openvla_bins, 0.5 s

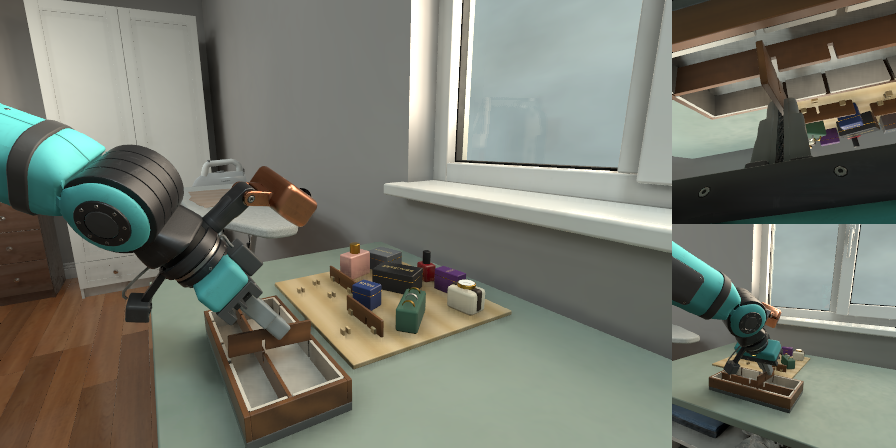R -75 127 457, 57 68 46, -47 -19 86, 3. Camera 297, -3 -97 -23

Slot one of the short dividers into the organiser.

127 134 129 132 130 116 0
